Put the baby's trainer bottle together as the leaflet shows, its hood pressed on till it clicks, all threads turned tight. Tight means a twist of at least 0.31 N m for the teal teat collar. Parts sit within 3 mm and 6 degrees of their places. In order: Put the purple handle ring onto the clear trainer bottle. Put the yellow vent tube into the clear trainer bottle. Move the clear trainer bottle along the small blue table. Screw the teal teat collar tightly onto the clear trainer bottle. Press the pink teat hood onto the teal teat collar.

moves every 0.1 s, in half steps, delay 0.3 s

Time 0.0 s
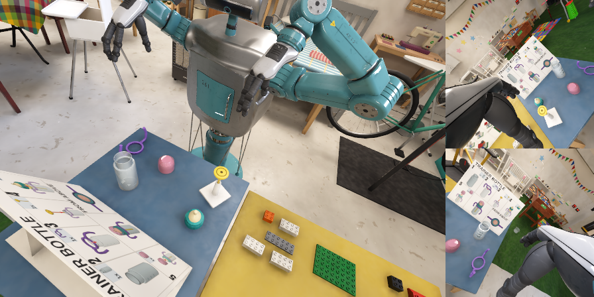C545 R449572404500600500441500420096t515488623i521606624m504606625e414542475 L535570363500600500560500580096t515512623i521394624m504394625e612556366

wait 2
L500502500
R500502500e500496502 Le504496502
Re500492502 Le506492502
L500500500
Re500490504 Le508490504
R498502498e500486506 Le510486507
Re500482506 L500500500e512482507
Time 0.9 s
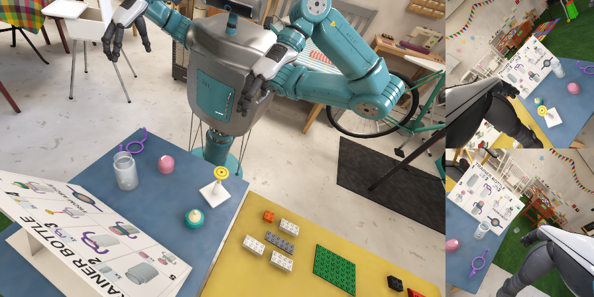C545 R449572404500600500441500419096t515488623i521606624m504606625e414541475 L535570363500600500560500580096t515512623i521394624m504394625e613555366

Re500484506 Le512484507
Re500482506 Le512482507
Re500482506 Le512480507
Re500478506 Le512476509
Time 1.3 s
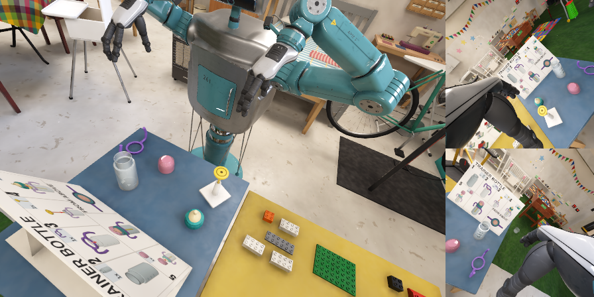C545 R449572404500600500441500419096t515488623i521606624m504606625e414539476 L535570363500600500560500580096t515512623i521394624m504394625e614552367

Re500478506 Le512476509
R500502500e502476506 Le512474509
Re502476506 Le512474509
Re502478504 Le512474509
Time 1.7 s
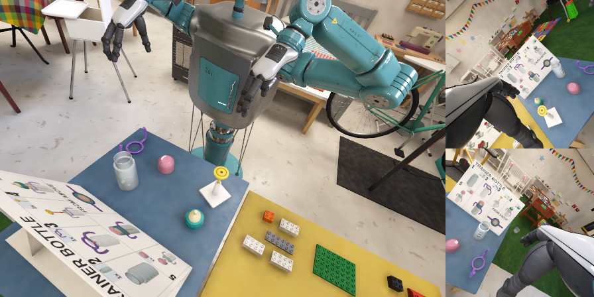C545 R449572404500600500441500419096t515488623i521606624m504606625e414534477 L535570363500600500560500580096t515512623i521394624m504394625e617547369

Re500480504 Le510476507
Re502478504 Le510474507
Re502478502 Le508474506
Re502478502 Le508472506
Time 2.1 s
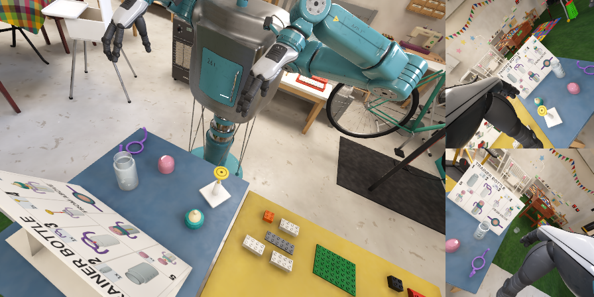C545 R449572404500600500441500419096t515488623i521606624m504606625e414529478 L535570363500600500560500580096t515512623i521394624m504394625e619542370

Re502476502 Le508470506
Re502474502 Le508468506
Re502474502 Le508468506
Re502476500 Le506468506
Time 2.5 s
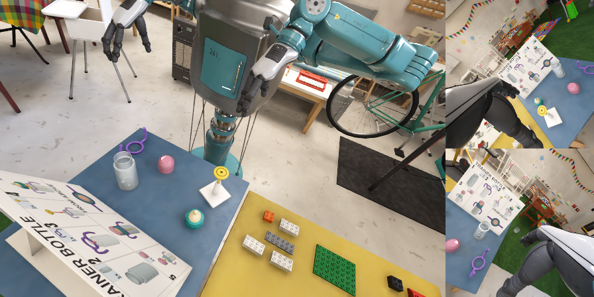C545 R449572404500600500441500420096t515488623i521606624m504606625e414525479 L535570363500600500560500580096t515512623i521394624m504394625e621536372

Re502476500 Le506468504
Re504474500 Le504466504
Re504476500 Le504466502
Re502478498 Le502468502
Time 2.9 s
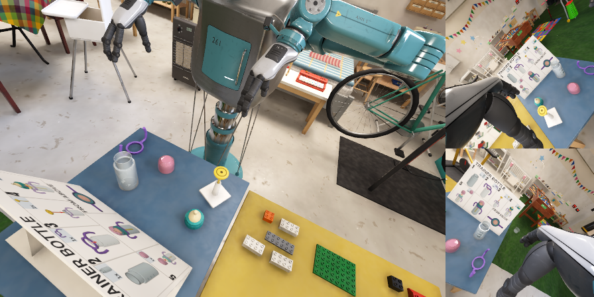C545 R449572404500600500441500419096t515488623i521606624m504606625e415519479 L535570363500600500560500580096t515512623i521394624m504394625e622529373

Re504476498 Le502468502
Re502480498 L502500500e500470502
Re502484500 Le500476502
R500498500e502486500 L500498500e500478500
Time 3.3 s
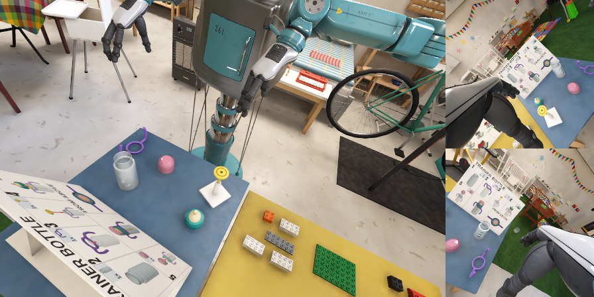C545 R449572404500600500441500420096t515488623i521606624m504606625e415514479 L535570363500600500560500580096t515512623i521394624m504394625e623522374

Re502488500 Le498482500
Re502488500 Le498484500
Re502492498 Le500488500
R500496500
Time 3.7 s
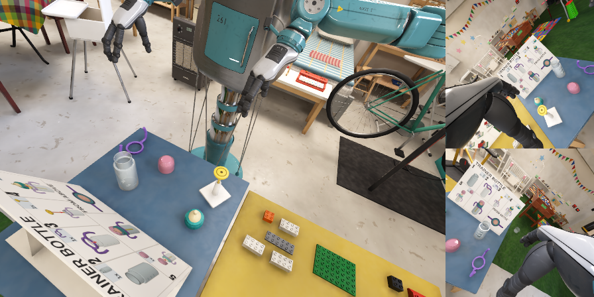C545 R449573404500600500441500420096t515488623i521606624m504606625e416510479 L535570363500600500560500580096t515512623i521394624m504394625e623516374

Re500494500 L500498502e500490500
hold
hold
hold
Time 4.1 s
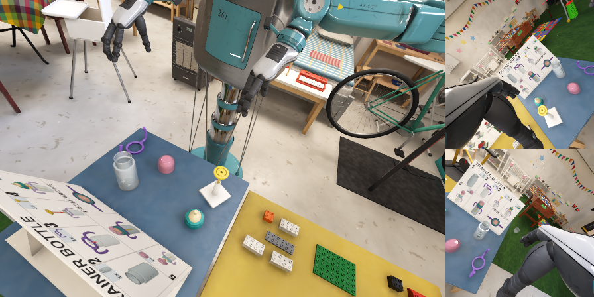C545 R449572404500600500441500419096t515488623i521606624m504606625e416508478 L535570362500600500560500580096t515512623i521394624m504394625e622513374

hold
B501500501
B509503509
B523509524
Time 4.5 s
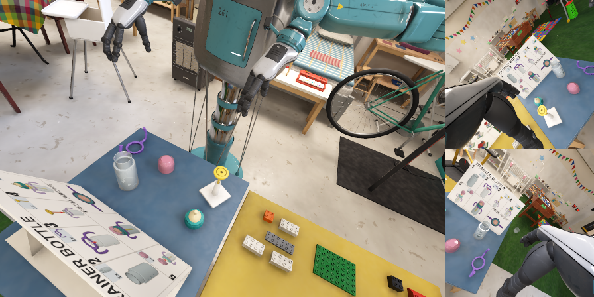C545 R449572404500600500441500419096t515488623i521606624m504606625e416508479 L535570363500600500560500580096t515512623i521394624m504394625e622513374

B536515539
B544518547
B544518546
B536515538
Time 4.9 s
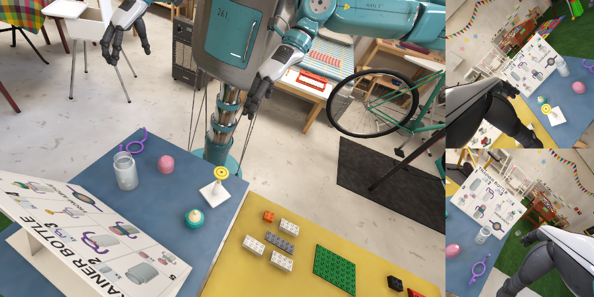C545 R451572394500600500445500417096t515488623i521606624m504606625e415508470 L539569357500600499556501583096t515512623i521394624m504394625e625513372

B522509524
hold
hold
hold
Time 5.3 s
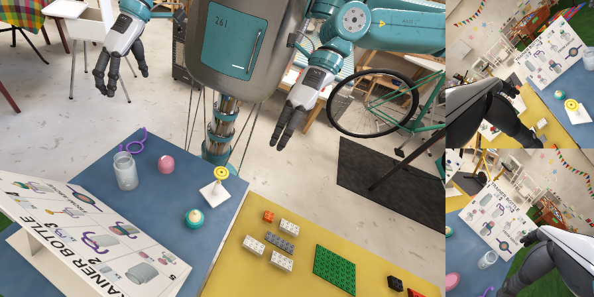C545 R457572365500600501455500411096t515488623i521606624m504606625e413508434 L549570339500600500545500589096t515512623i521394624m504394625e634513366

hold
hold
hold
hold
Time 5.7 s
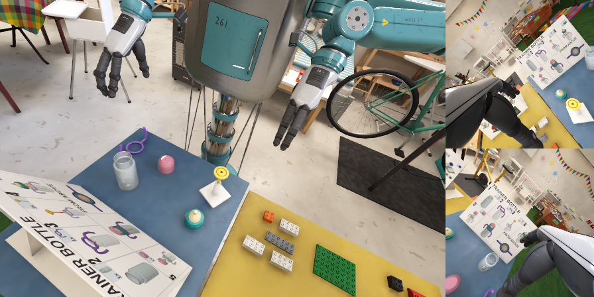C545 R459572364500600500456500410096t515488623i521606624m504606625e414508431 L551569339500600500544500590096t515512623i521394624m504394625e635513365

R498502502498500498500t500501501i500499501m500498500
R494508498496500494500t500507501i500493501m500493500
R484522495489500483500t500511501i500488501m500488500
R474538495482502471500t500515501i500486500m500488500
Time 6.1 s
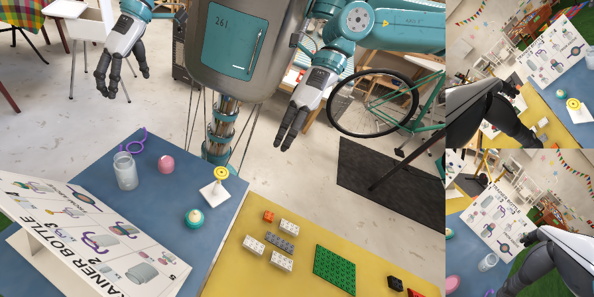C545 R459572363500600500456500410096t515488623i521606624m504606625e414508431 L551570338500600500544500590096t515512623i521394624m504394625e635513365

R464554496474502460500t500513500i500488500m500488500
R456562494469502452500t500512500i500488500m500488500
R454566491467502448500t500513500i500488500m500488500
R455568489465502448500t500506500i500495500m500489500
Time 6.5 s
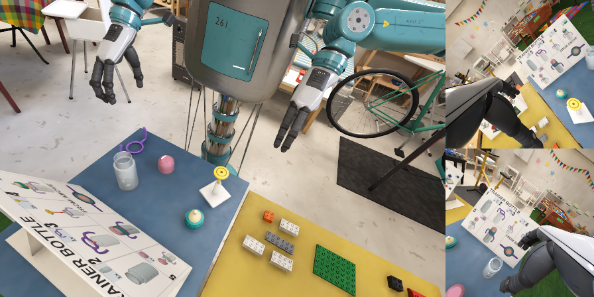C545 R456578361515598490455498410074t515502625i521590625m504593625e409514437 L551570338500600500544500590096t515512623i521394624m504394625e635513365

R456570492465502450500t500504500i500495500m500495500
R458570494465502452500t500503500m500497500
R462568502470502458500t500499500i500499500
R467566512476502467500t500508499i500495499m500496499
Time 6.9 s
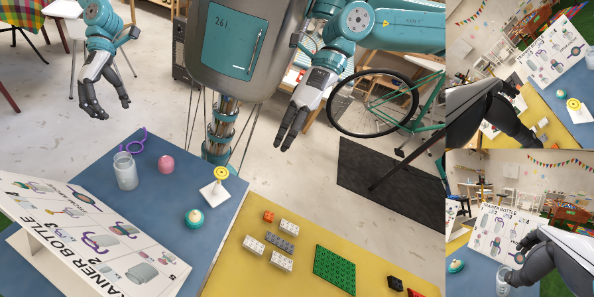C545 R448592359549581467453493412049t515514624i521579625m504578625e402530455 L551570338500600500544500590096t515512623i521394624m504394625e635513365

R471566524477504475500t500501500i500499500m500499500
R470574540477508483500t500510498i500494499m500497499
R469580552479510487500t500498500i500502500m500501500
R467584560479510489500
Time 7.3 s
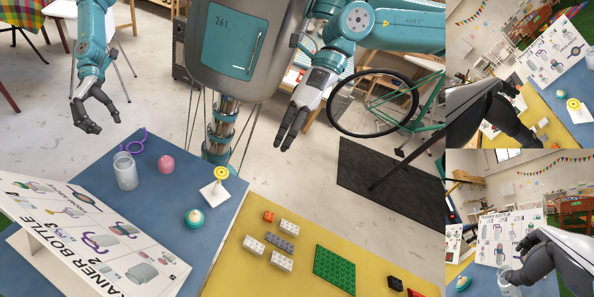C545 R442603359567559454450490414044t515516624i521576625m504576625e407551466 L551570338500600500544500590096t515512623i521394624m504394625e635513365

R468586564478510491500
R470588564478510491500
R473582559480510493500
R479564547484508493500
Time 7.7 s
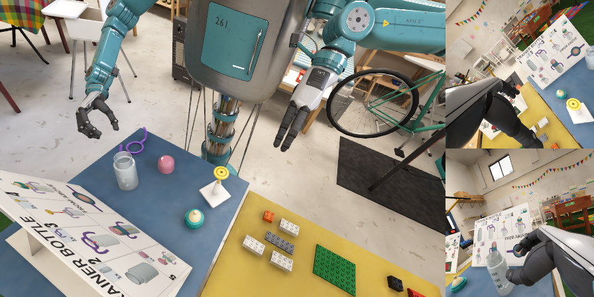C545 R434621370569541441443481420042t515518624i521575625m504576625e420570478 L551570338500600500544500590096t515512623i521394624m504394625e635513365

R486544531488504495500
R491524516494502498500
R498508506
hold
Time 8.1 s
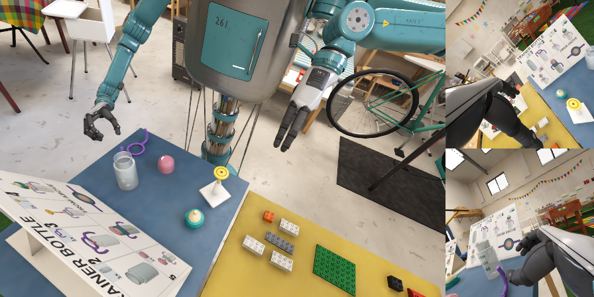C545 R429636382567529432437474427043t515517624i521576625m504576625e431581478 L551570338500600500544500590096t515512623i521394624m504394625e635513365

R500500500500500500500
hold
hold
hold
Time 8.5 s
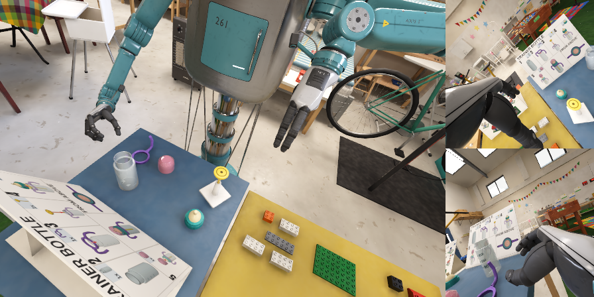C545 R428638383567528431437473427043t515517624i521576625m504576625e433582475 L551570338500600500544500590096t515512623i521394624m504394625e635513365

R504500492t500504500i500497500m500497500
R513500483t500505500i500496500m500496500
R530500464i500496500m500496500
R545502446502498502500t500504500i500496500m500496500
R554506437t500503500i500497500m500496500
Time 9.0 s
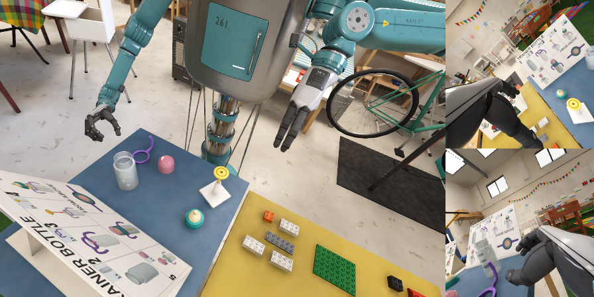C545 R428638383567527431437473427042t515518624i521575625m504575625e434582475 L551570338500600500544500590096t515512623i521394624m504394625e635513365

R554510439t500503500i500497500
R551516449t500503500m500499500
R542516458t501514497i500492498m500496499
R528512472t500501500i500500501m500500501
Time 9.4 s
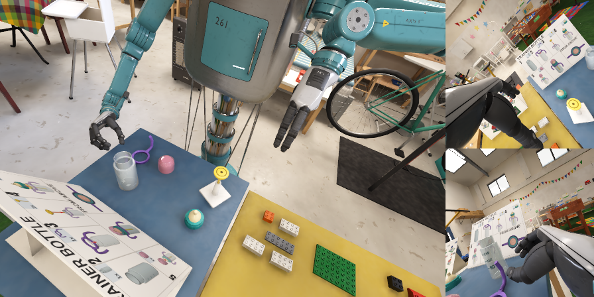C545 R437639372568528432438473427031t515523624i521570625m504570625e437585469 L551570338500600500544500590096t515512623i521394624m504394625e635513365

R515506485t501510498i500494499m500496499
R506502492t499494502i500503501m500501501
hold
Rt499493501
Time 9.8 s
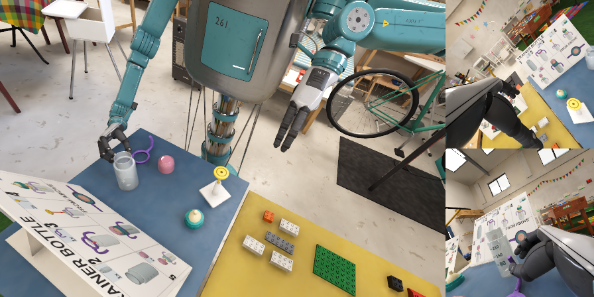C545 R446642363568528432438473427019t516532623i521565624m504567625e443587460 L551570338500600500544500590096t515512623i521394624m504394625e635513365

hold
hold
hold
hold
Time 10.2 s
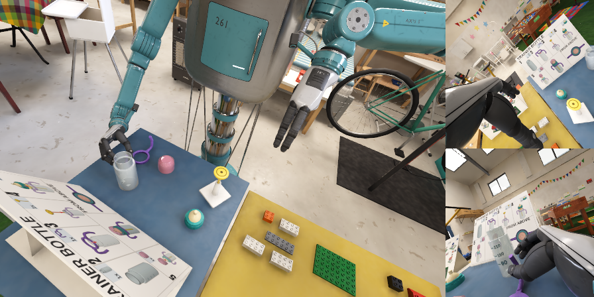C545 R447642362568529432438473427026t515527625i521568625m504568626e444587459 L551570338500600500544500590096t515512623i521394624m504394625e635513365

hold
Rt500505500i500495500m500494500 L498502498t500496501i500505501m500505500
R500500502500498502500 L492504492502502500500
Rt500505500i500495500m500494500 L479512479506504502500t500496501m500505500
R500500500500498500500t500504500i500495500m500494500 L466520464508506502500t500495501i500503501m500501500
Rt500504500i500495500m500494500 L455526451510508503500t500499500i500501500m500501500
Rt500504500i500495500m500494499 L445530443512510505500
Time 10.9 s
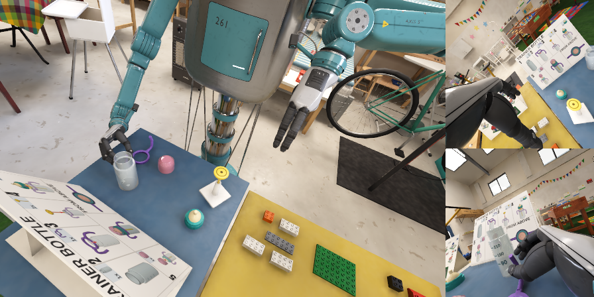C545 R447642362568529432438472426019t515529624i521564625m504563626e444587459 L550570338500600500545500589096t515509624i521399625m504398625e635512364

Rt500504500i500495500m500494499 L445530443512508507500i500499500
Rt500504500i500495500m500495500 L449528449509506513500i500499500e456502471
Rt500499500m500496500 L462518466505504522500
Rt500504498i500497498m500500499 L475510483502500534500
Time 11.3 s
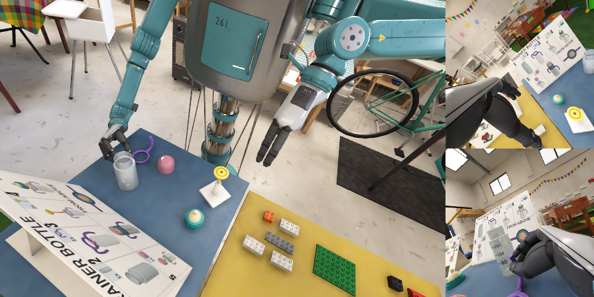C545 R447642362568529433439472426008t515534624i521558626m504556626e444587459 L541575328498600508550494586091t515506624i521401626m504399625e626512357

Rt500508498i500496498m500500499 L484504497498496544500
L484500507497492548500
R500496500m500499499 L469500514497494546500
R500488500i499495498m500498499 L451504517500498544500
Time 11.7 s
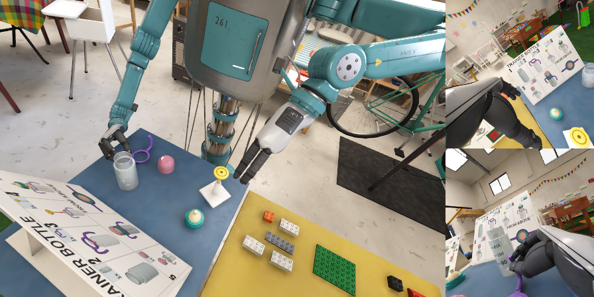C545 R446642362568529433439472426005t515534624i521555626m504552625e444586458 L531579321484598514553497585092t515507624i521400626m504400625e621514354

R498472502 L435508520502500542500
R498458502504502498500t501506498 L425508522502500540500
R494448508513506491500 L419508523502500540500
R489442513521512483500 L419508521502500540500
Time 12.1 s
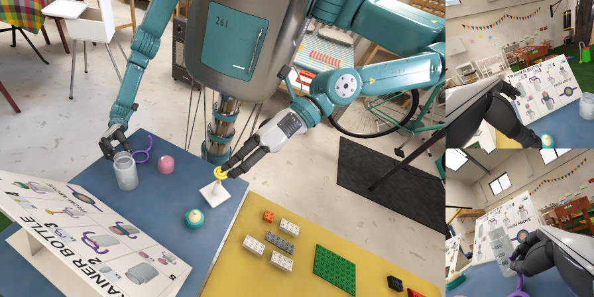C545 R447641362568529433439472426003t515536624i522556626m504553625e443586460 L525579323455589511548513586092t515507624i521400626m504400625e626523358

R485442515529518476500 L431506520500496540500
R485438509538520468500 L449502519498488538500
R486430493542520464500 L475498517494476536500e487612555
R487424475544518462500 L493492514490468533500
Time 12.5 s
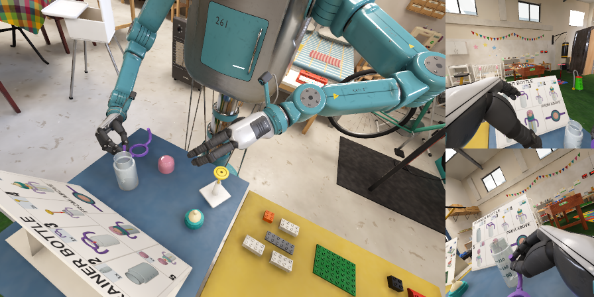C545 R446632363567531433435480426003t514536624i521555625m504554625e436584474 L508580328431571514543525587092t515507624i521400626m504400625e620540357

R488424459542518462500 L503488514490462533500
R491430449542518462500e447448437 L507488512490460533500
R502446434538522460500e475472418 L509486513490460532500
R511462418536526460500e505496404 L505488510490462532500
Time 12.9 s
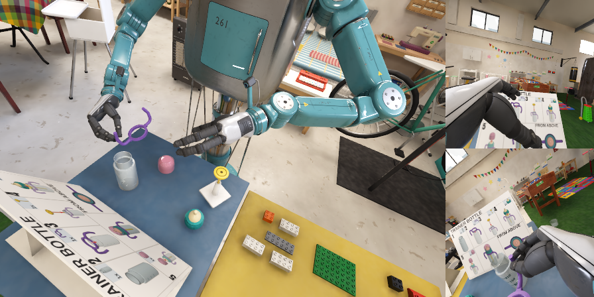C545 R442616363565534432425522438003t514536624i521555625m504554625e425575480 L498579332412548500521538590092t515507624i521400626m504400625e616562367

R525474411534528460500e528508391 L500490508490466528500
R537478410534528460500e540504388 L492492504493472522500
R555480421534522458500e544496390 L480498497495482514500
R570476432537516456500 L471502488498492508500
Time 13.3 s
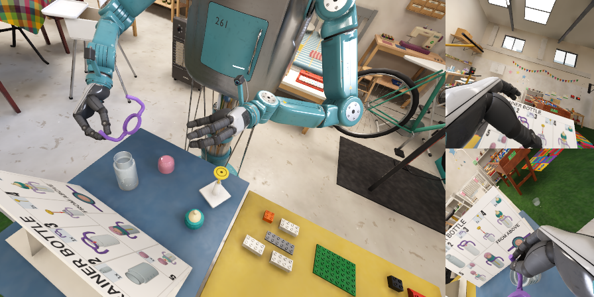C545 R441605351565534432428555459003t514536624i521555625m504554625e419569463 L500576333407529475490544589092t515507624i521400626m504400625e610582386

R579474440539512456500 L465504484
R579474444536508458500 L465504484
R567480456528506466500 L473502486
R548484469521506475500 L478502491
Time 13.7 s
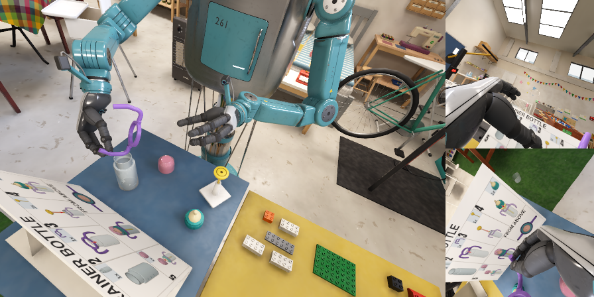C545 R451600333563531429445583488003t514536624i521555625m504554625e428569440 L497575333410515459469545584092t515507624i521400626m504400625e599589394

R527492485513504487500 L488502495
R510496495504500494500t503507498i500496499 L496502498500498500500
R502500498500500498500 L500500500
hold
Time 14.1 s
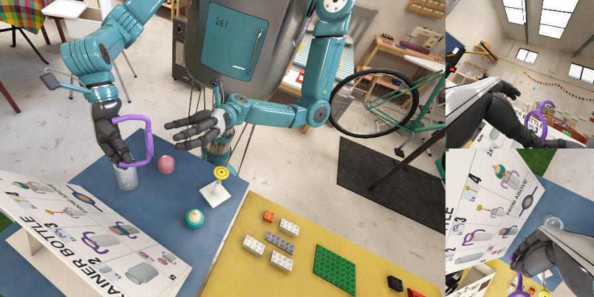C545 R466595323568529432471595512003t514536624i521555625m504554625e438563423 L491575329410514458468545583092t515507624i521400626m504400625e593589392

R500500500
hold
hold
hold
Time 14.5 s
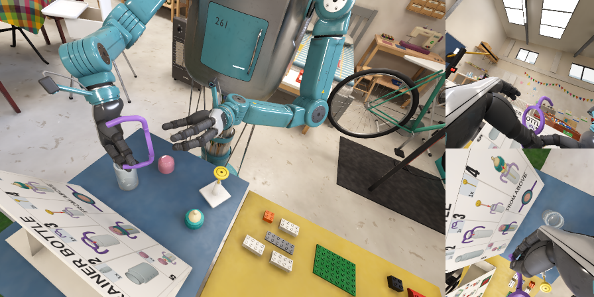C545 R469594321568528433476596516003t516536624i521556626m504553625e439563422 L489576329410514458468545583092t515507624i521400626m504400625e592589392

hold
L496502498498502502500t500494500i500504500m500505500e500496492
L492506496498504504500
L479510489498506506500t500495500i500504500m500505500
R500500500502500500500 L467512484497508510500t500495500i500504500m500505500
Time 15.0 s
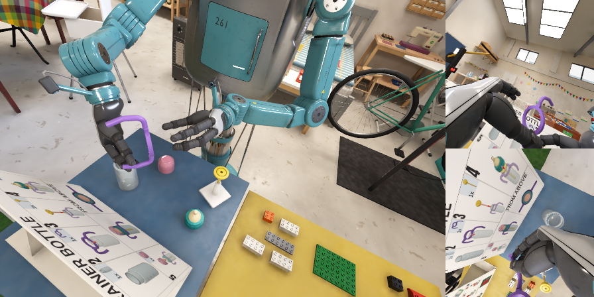C545 R469594321568528433476596516003t516536624i521556626m504553625e439563422 L489576329410514458468545583092t515507624i521400626m504400625e592589392

L463510484498506508500t500494500i500504500m500505500
L469506484i500504500m500505500
L478502491t500495500i500504500m500505500
L490500495t500495500i500504500m500505500
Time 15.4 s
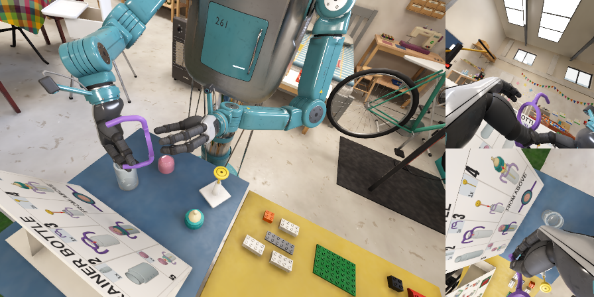C545 R469594321568529433476596516003t516536624i521556626m504553625e439562422 L485577327408509461469545584079t516500624i521406626m504406625e588589390

L496500500t500495500i500504500m500505500
Lt500495500i500504500m500505500
Rt501506498 Lt500496500i500504500m500505500
Lt500496500i500504500m500505500
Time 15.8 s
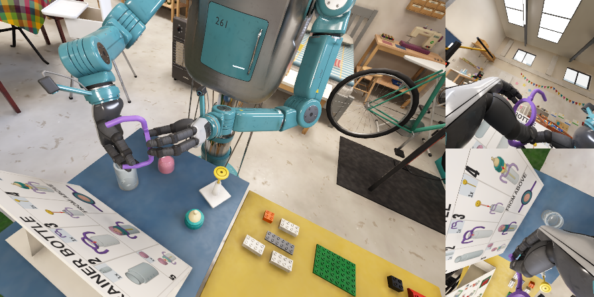C545 R469594321568529433476596517003t516536624i521556626m504553625e440562422 L480578325408507462469545584065t516492624i521412626m504413625e583588388

Lt500501500i500504500m500499500
Li500504500m500499500
Lt500497500i500501500m500502500
Lt500490500i500503500m500504500
Lt500485499i500506499m500505499
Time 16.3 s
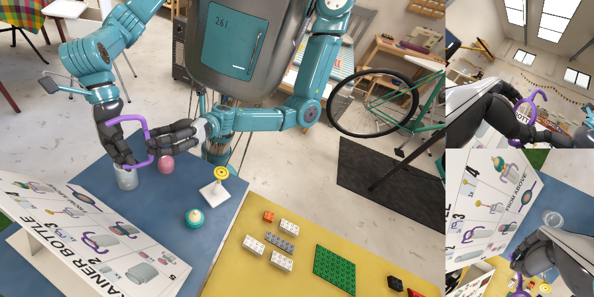C545 R469594321568529433476596517003t516536624i521556626m504553625e440562422 L480578325408507462469545584058t516490624i521416626m504417625e583588388

Li500507499m500505499
Lt501486499i500508500m500506499
hold
Rt500504499i499496499
